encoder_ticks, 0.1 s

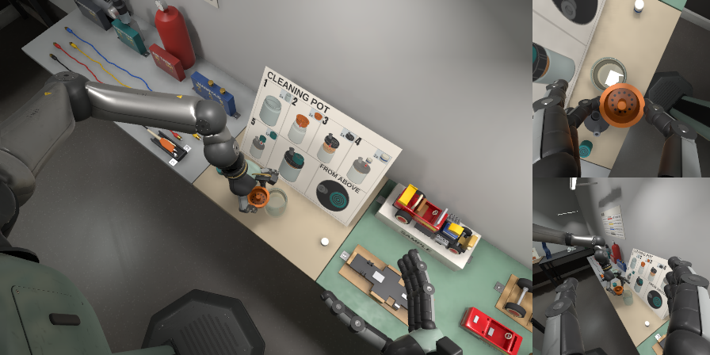R joints 21 45 -8 112 -62 28 146, 509 -107 438, 15 98 -10, 98 -16 -11, 126, tips 0 -75 145, 23 74 147, 0 74 147, -23 74 147. L joints 41 55 -58 108 -67 -24 162, 484 221 120, 19 -25 -95, -80 -60 0, 50, tips 0 36 145, 23 -81 144, 0 -32 146, -23 -77 145. Torso joints 938. Camera 346 -81 999, 20 35 -92, 84 -54 -3
2290,2555,1957,3317,1342,2362,3714,126,0,-75,145,23,74,147,0,74,147,-23,74,147,2509,2672,1383,3272,1290,1774,3895,50,0,36,145,23,-81,144,0,-32,146,-23,-77,145,938

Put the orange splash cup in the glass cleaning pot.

2291,2555,1957,3316,1342,2362,3714,126,0,-75,145,23,74,147,0,74,147,-23,74,147,2530,2659,1389,3241,1272,1787,3885,36,0,27,144,23,-81,144,0,-18,144,-23,-77,146,938
